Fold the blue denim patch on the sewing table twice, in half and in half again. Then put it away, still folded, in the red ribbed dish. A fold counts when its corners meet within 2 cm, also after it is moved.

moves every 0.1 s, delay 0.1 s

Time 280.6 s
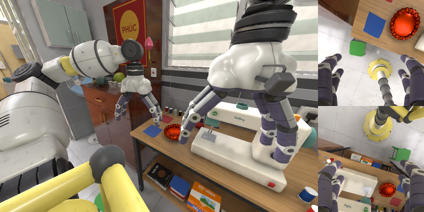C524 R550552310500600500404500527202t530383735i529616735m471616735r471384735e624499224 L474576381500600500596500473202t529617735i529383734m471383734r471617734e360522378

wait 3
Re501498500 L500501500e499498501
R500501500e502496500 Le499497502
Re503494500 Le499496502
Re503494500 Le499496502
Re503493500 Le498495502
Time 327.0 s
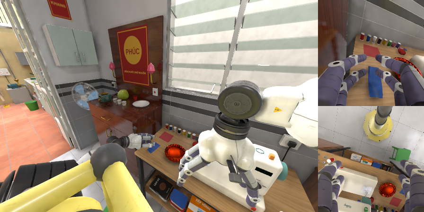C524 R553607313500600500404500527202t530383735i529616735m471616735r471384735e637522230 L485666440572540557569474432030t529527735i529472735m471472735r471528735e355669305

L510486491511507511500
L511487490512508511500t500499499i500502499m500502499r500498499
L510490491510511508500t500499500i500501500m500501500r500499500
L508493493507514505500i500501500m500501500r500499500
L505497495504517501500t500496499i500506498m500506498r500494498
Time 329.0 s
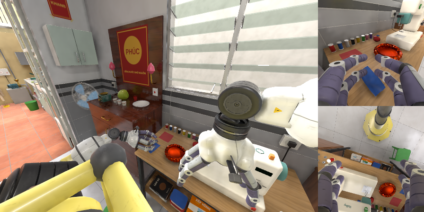C524 R553607313500600500404500527202t530383735i529616735m471616735r471384735e637522230 L491668432591537517518500402025t529525735i529475735m471475735r471525734e340648326

L497513500
L499511500
L499509500
L500508500
L500508500
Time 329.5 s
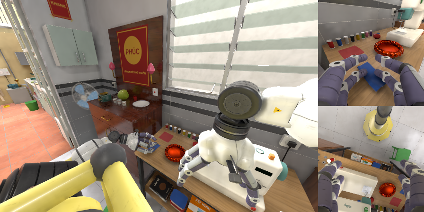C524 R553607313500600500404500527202t530383735i529616735m471616735r471384735e637522231 L490674432591537517518500402025t529525735i529475735m471475735r471525734e341650324

hold
hold
L503503496500492501500
L505503492500485501500
L506503488500482501500e483490476
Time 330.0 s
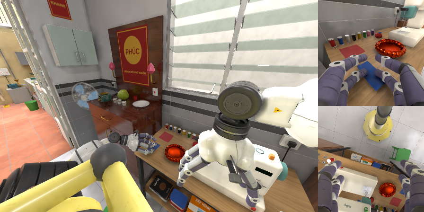C524 R553607313500600500404500527202t530383735i529616735m471616735r471384735e637522231 L491674431589538526528500404025t529525735i529475735m471474735r471524734e339649320

L506503488500483500500e486491481
L507503489500485499500e499508476
L507502488500486499500m500501499
L507502489499485499500r500503502
L507502490499484499500
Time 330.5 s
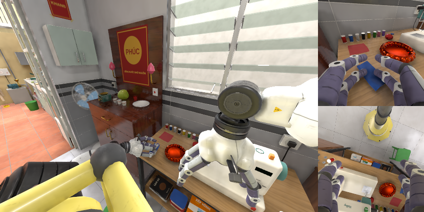C524 R553607313500600500404500527202t530383735i529616735m471616735r471384735e637522231 L493674427578538550553501416025t529525735i529475735m471474734r471523734e343658304

L507502491500484499500m500501500r500504502
L508502491500485500500
L508500491500485500500r500504501
L507497493499487500500t500501500i500499500m500499500r500505501
L505492494499490500500
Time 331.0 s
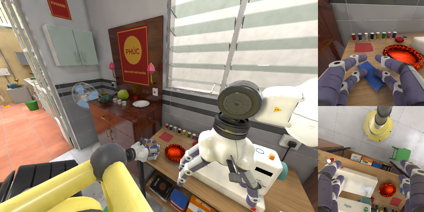C524 R553607313500600500404500527202t530383735i529616735m471616735r471384735e637522231 L496674424563537568573500432025t529526735i529475735m471475734r471527735e373682280

L502489498t500503500i500497500m500496500r500505500
L500488500500502500500i500497500r500501499
L499489501500508500500t500504500i500495500m500496500r500502499
L499490501500513499500m500497500
L499492501500517499500t500504500i500495500m500496500r500504500e439460543
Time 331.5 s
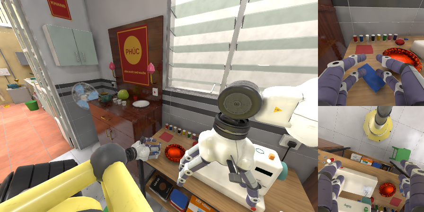C524 R553607313500600500404500527202t530383735i529616735m471616735r471384735e637522230 L496668423566538565570500428035t529530735i529470735m471470734r471531735e368680286

L498494502500519500500i500497500r500503500e447461542
L498494503500520500500t500505500i500496500m500495500r500504500e457464540
L498494503500520500500t500503500i500497500e459459543
L498494503500520499500t500504500i500495500m500495500r500504500e461455546
L498494503500520500500e471459545
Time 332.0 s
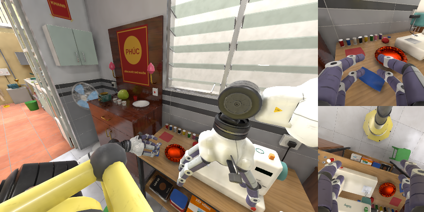C524 R553607313500600500404500527202t530383735i529616735m471616735r471384735e637522230 L497665423584538539542500409046t529536735i529464735m471464734r471536735e345659308

L499494503500520500500t500504500i500495500m500496500r500505500e485472541
L500493503500520500500i500497500m500497500
L500494504500520500500
L500494504500520500500
L500494503500518500500
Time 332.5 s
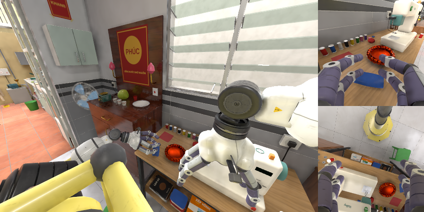C524 R553607313500600500404500527202t530383735i529616735m471616735r471384735e637522231 L497662422592537507508500400055t529540735i529460735m471460734r471540735e343650328

L500497502499511500500
hold
L501500499
hold
L499503501
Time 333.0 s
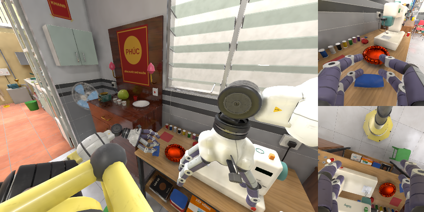C524 R553607313500600500404500527202t530383735i529616735m471616735r471384735e637522231 L497661422593537498498500400055t529540735i529460735m471460734r471540735e345649334

L499511503500501500500
L499517505500502500500
L499520506500502500500
L499517504500502500500
L499513502
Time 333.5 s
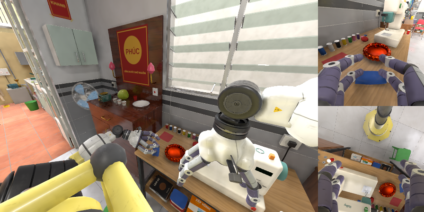C524 R553607313500600500404500527202t530383735i529616735m471616735r471384735e637522230 L496668424593537495495500400055t529540735i529460735m471460734r471540735e348652334

L499511502
L500509501
L500508500
L500508500
L500507500
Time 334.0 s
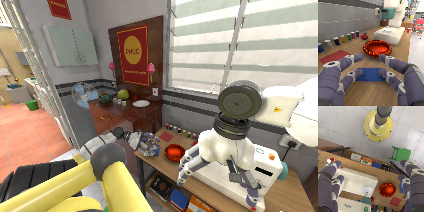C524 R553607313500600500404500527202t530383735i529616735m471616735r471384735e637522230 L496674425593537495495500400055t529540735i529460735m471460734r471540735e349653334

L500504500
hold
hold
Lt500494500i500505500m500504501r500495500
hold
Lt500494500i500505500m500505500r500495500
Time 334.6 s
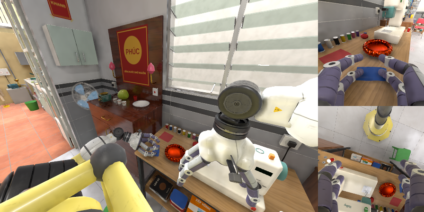C524 R553607313500600500404500527202t530383735i529616735m471616735r471384735e637522231 L496674425593537495495500400047t529535735i529463735m471462735r471538735e349653334

Lt500494500i500505500m500506500r500495500
Lt500494500i500505500m500507500r500495500
Lt500494500i500505500r500494500
Lt500494500i500505500m500507500r500494500
Lt500494500i500505500m500507499r500494500
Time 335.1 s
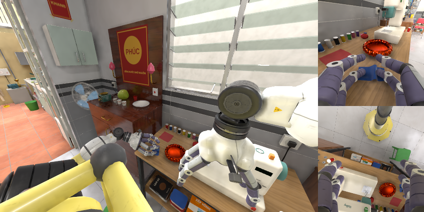C524 R553607313500600500404500527202t530383735i529616735m471616735r471384735e637522231 L496674425593537495495500400030t529526735i529470735m471469735r471531735e349653334

Lt500494500i500505500m500507499r500494500
Lt500494500i500505500m500507500r500494500
Lt500494500i500505500m500506500r500494500
Lt500494500i500505500m500506500r500494500
Lt500494500i500505500m500506500r500494500
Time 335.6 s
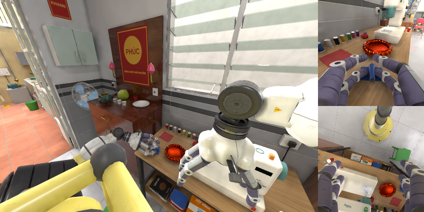C524 R553607313500600500404500527202t530383735i529616735m471616735r471384735e637522231 L496674425593537495495500400013t529516735i529478735m471477735r471523735e349653334

Lt500494500i500505500m500506500r500494500
Lt500494500i500505500m500506500r500494500
Lt500494500i500505500m500507500r500493500
Lt500494499i500506499m500507499r500493499
Li500506499m500507499r500493499
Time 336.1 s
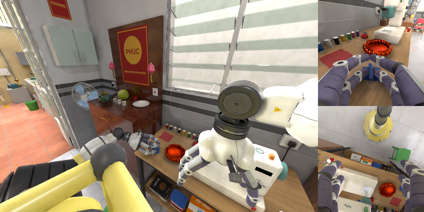C524 R553607313500600500404500527202t530383735i529616735m471616735r471384735e637522231 L496674425593537495495500400000t529507735i529484735m471486735r471514735e349653334

Lm500507499r500494499
Li500506499r500494499
Li500506499m500502499r500498499
Li500507499
Lt500497499i500507499
Lt500497499i500508499
Li500509498m500502499
Lt500490496i500514494m500512495r500488495
Lt500480490i500528485m500527487r500473487
Lt500470484i500541476m500541478r500459478
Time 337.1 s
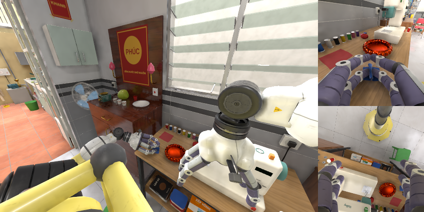C524 R553607313500600500404500527202t530383735i529616735m471616735r471384735e637522231 L496674425593537495495500400000t529508736i529488736m471487735r471513735e349653334

Lt500467481i500545472m500545474r500456474
Lt500468482i500545473
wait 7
L500496501501500500500
L500490501
L500485502502500500500
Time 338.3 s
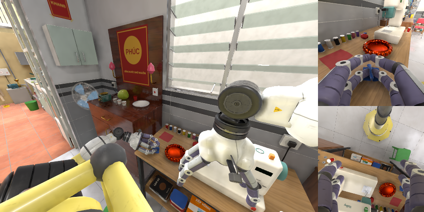C524 R553607313500600500404500527202t530383735i529616735m471616735r471384735e637522230 L496671425593537496495501400000t529507735i529489735m471487735r471512735e349653334

L500483503504500500500
L500482506507500500500
L501483507509500500500
L501485509511500499500
L501488509513500499500
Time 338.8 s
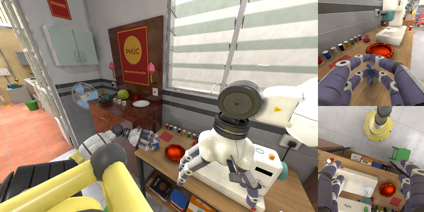C524 R553607313500600500404500527202t530383735i529616735m471616735r471384735e637522231 L496664428593537500495513401000t529507735i529489735m471487735r471512735e348652335

L500491510516500499500
L500493509517500499500
L500497506511500499500
L500499502504500499500
hold
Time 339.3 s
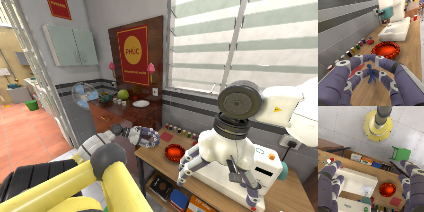C524 R553607313500600500404500527202t530383735i529616735m471616735r471384735e637522230 L496661432593535508495534406000t529507735i529489735m471487735r471512735e350655332

hold
hold
L500501500
hold
hold
hold
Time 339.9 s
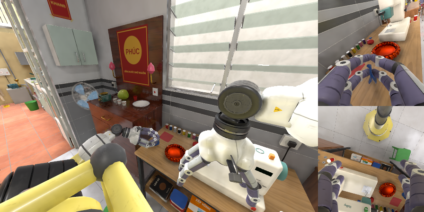C524 R553607313500600500404500527202t530383735i529616735m471616735r471384735e637522230 L496661432593535508495534406000t529507735i529489735m471487735r471512735e350655332

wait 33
L500506495
L500513491
L500516488
L499514488e497504486
L499512487
L499511486
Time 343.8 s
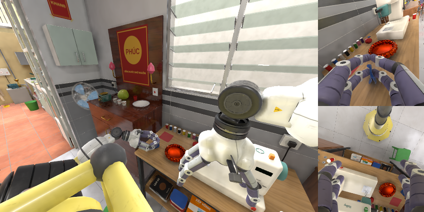C524 R553607313500600500404500527202t530383735i529616735m471616735r471384735e637522230 L496667427593535508495534406000t529507735i529489735m471487735r471512735e349657326

L499508486
L499506486
L499506486
L499507487i500544474m500544475r500456475
L500504491t500479488i500532482m500532483r500468483
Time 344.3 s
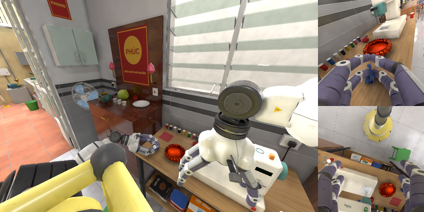C524 R553607313500600500404500527202t530383735i529616735m471616735r471384735e637522231 L496671420593535508495534406000t529507735i529489735m471487735r471512735e348659318

Lt500500496i500508493m500509494r500491494
Lt500514499i500491498m500492499r500508499
Lt500514500i500488500m500489500r500511500
Li500489502m500488502r500513502
Lt500504501m500494501r500506501
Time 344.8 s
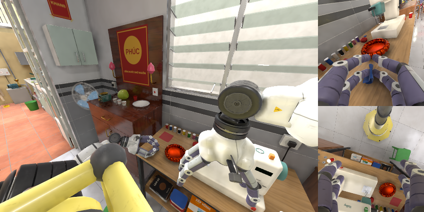C524 R553607313500600500404500527202t530383735i529616735m471616735r471384735e637522230 L496671418593535508495534406017t529522734i529479734m471478734r471522734e348659318

Lm500499500
Lt500506500i500494500m500496500r500504500
L500496496
L500492493t500505500i500494500m500495500r500505500
L500490494499500500500i500497500
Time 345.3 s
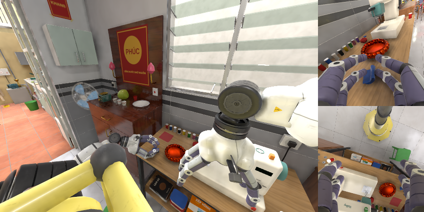C524 R553607313500600500404500527202t530383735i529616735m471616735r471384735e637522230 L496670417593535508495534406030t529528734i529472734m471472735r471528735e347659317

L500490497497500500500t500502500i500498500m500498500r500502500
L500489503493500500500
L500489509490500500500t500502500i500498500m500498500r500502500
L501489517487501501500
L501490521484501501500r500501500
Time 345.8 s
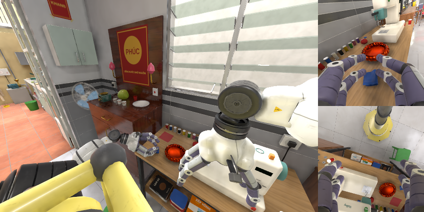C524 R553607313500600500404500527202t530383735i529616735m471616735r471384735e637522231 L496665419593537503495521402036t529531735i529470734m471470734r471531735e346654325

L501490523483500501500
L501491521485500501500
L501494514491500501500
hold
hold
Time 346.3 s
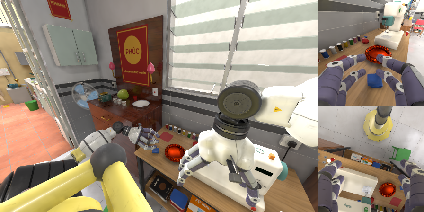C524 R553607313500600500404500527202t530383735i529616735m471616735r471384735e637522230 L496661427592538494494499400036t529531735i529469735m471469735r471531735e347648340

hold
L500504489501498500500
L500508479500498499500
L499510471500498499500
L499510473500498500500
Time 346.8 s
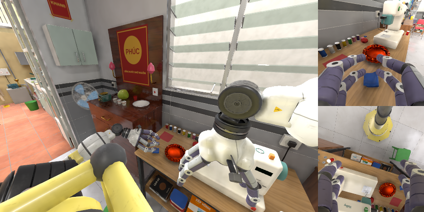C524 R553607313500600500404500527202t530383735i529616735m471616735r471384735e637522231 L496663421593537497497500400036t529531734i529469735m471469735r471531735e346650332

L500511476500498500500
L500510481e494503480
L500511488
L499512495
L500511498
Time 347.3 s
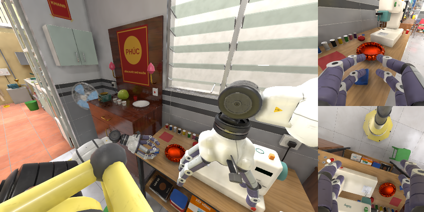C524 R553607313500600500404500527202t530383735i529616735m471616735r471384735e637522230 L496669412593537499499500400036t529531734i529469735m471469735r471531735e343652323

L500509498500500500500
L500506496
L500504494
L500501493
L500500493
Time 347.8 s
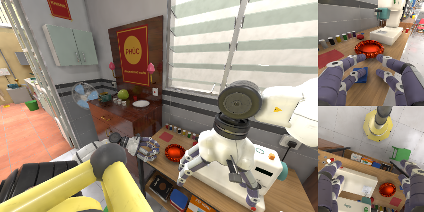C524 R553607313500600500404500527202t530383735i529616735m471616735r471384735e637522231 L496672410593537499499500400036t529531734i529469735m471469735r471531735e343654320

L500500493
L500500493
hold
hold
hold
